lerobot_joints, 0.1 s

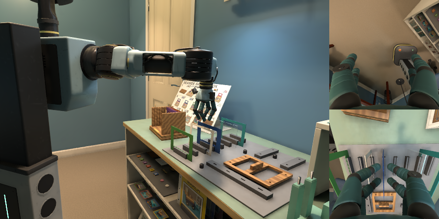R joints 74 88 -77 96 89 -88 47, 415 -493 963, 0 0 -100, 78 -62 0, 13, tips 19 -15 131, 19 14 131, -19 15 131, -19 -15 131. L joints -3 103 21 106 108 -104 111, 385 421 1133, 0 0 -100, 0 -100 0, 112, tips 19 66 131, 19 -66 131, -19 -66 131, -19 66 131. Torso joints 714. Base. Camera -534 -638 1203, 92 33 -21, 34 -94 2
{"right_j1.pos": 74.4, "right_j2.pos": 87.8, "right_j3.pos": -77.0, "right_j4.pos": 96.0, "right_j5.pos": 89.3, "right_j6.pos": -87.5, "right_j7.pos": 46.8, "right_grip.pos": 12, "right_thumb_x.pos": 18.6, "right_thumb_y.pos": -14.8, "right_thumb_z.pos": 131.1, "right_index_x.pos": 18.6, "right_index_y.pos": 14.4, "right_index_z.pos": 131.0, "right_middle_x.pos": -18.6, "right_middle_y.pos": 14.7, "right_middle_z.pos": 131.0, "right_ring_x.pos": -18.6, "right_ring_y.pos": -14.8, "right_ring_z.pos": 130.6, "left_j1.pos": -2.6, "left_j2.pos": 103.0, "left_j3.pos": 21.3, "left_j4.pos": 106.0, "left_j5.pos": 108.2, "left_j6.pos": -103.7, "left_j7.pos": 110.9, "left_grip.pos": 100, "left_thumb_x.pos": 18.6, "left_thumb_y.pos": 66.1, "left_thumb_z.pos": 131.1, "left_index_x.pos": 18.6, "left_index_y.pos": -66.1, "left_index_z.pos": 131.0, "left_middle_x.pos": -18.6, "left_middle_y.pos": -66.1, "left_middle_z.pos": 131.0, "left_ring_x.pos": -18.6, "left_ring_y.pos": 66.1, "left_ring_z.pos": 131.0, "t1.pos": 714.1, "forward.pos": 0.0, "left.pos": 0.0, "turn_left.pos": 0.0}

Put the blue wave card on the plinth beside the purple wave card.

{"right_j1.pos": 74.1, "right_j2.pos": 87.7, "right_j3.pos": -77.2, "right_j4.pos": 96.3, "right_j5.pos": 89.2, "right_j6.pos": -86.9, "right_j7.pos": 47.1, "right_grip.pos": 12, "right_thumb_x.pos": 18.6, "right_thumb_y.pos": -14.4, "right_thumb_z.pos": 130.3, "right_index_x.pos": 18.6, "right_index_y.pos": 14.5, "right_index_z.pos": 131.0, "right_middle_x.pos": -18.6, "right_middle_y.pos": 15.3, "right_middle_z.pos": 131.0, "right_ring_x.pos": -18.6, "right_ring_y.pos": -14.9, "right_ring_z.pos": 130.5, "left_j1.pos": -2.6, "left_j2.pos": 103.0, "left_j3.pos": 21.3, "left_j4.pos": 106.0, "left_j5.pos": 108.2, "left_j6.pos": -103.7, "left_j7.pos": 110.9, "left_grip.pos": 100, "left_thumb_x.pos": 18.6, "left_thumb_y.pos": 66.1, "left_thumb_z.pos": 131.1, "left_index_x.pos": 18.6, "left_index_y.pos": -66.1, "left_index_z.pos": 131.0, "left_middle_x.pos": -18.6, "left_middle_y.pos": -66.1, "left_middle_z.pos": 131.0, "left_ring_x.pos": -18.6, "left_ring_y.pos": 66.1, "left_ring_z.pos": 131.0, "t1.pos": 714.1, "forward.pos": 0.1, "left.pos": 0.1, "turn_left.pos": 0.0}
